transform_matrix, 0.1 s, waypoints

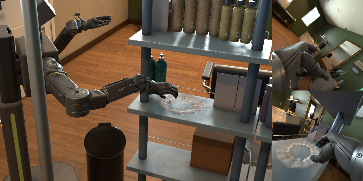R 570 -414 950, 52 26 -82, 84 -32 43, 36, tips 13 17 104, 18 64 105, 3 66 105, -10 66 102, -23 68 92. L 496 254 1143, 71 -69 15, -69 -72 -4, 81, tips 13 10 103, 18 -89 104, 3 -89 105, -11 -90 102, -24 -88 86. Camera -182 -1747 1716, 36 82 -44, 92 -39 2
right matrix: 0.152 0.842 0.517 0.570 0.911 -0.323 0.259 -0.414 0.385 0.432 -0.816 0.950; gripper: 0.036; thumb: 0.013 0.017 0.104; index: 0.018 0.064 0.105; middle: 0.003 0.066 0.105; ring: -0.010 0.066 0.102; little: -0.023 0.068 0.092
left matrix: -0.138 -0.694 0.707 0.496 0.078 -0.719 -0.691 0.254 0.987 -0.040 0.153 1.143; gripper: 0.081; thumb: 0.013 0.010 0.103; index: 0.018 -0.089 0.104; middle: 0.003 -0.089 0.105; ring: -0.011 -0.090 0.102; little: -0.024 -0.088 0.086

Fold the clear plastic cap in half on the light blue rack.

right matrix: 0.389 0.819 0.422 0.667 0.850 -0.496 0.178 -0.427 0.354 0.290 -0.889 0.944; gripper: 0.040; thumb: 0.013 0.013 0.104; index: 0.018 0.065 0.105; middle: 0.003 0.065 0.105; ring: -0.010 0.067 0.102; little: -0.024 0.068 0.091
left matrix: -0.140 -0.695 0.706 0.496 0.078 -0.718 -0.692 0.255 0.987 -0.041 0.155 1.143
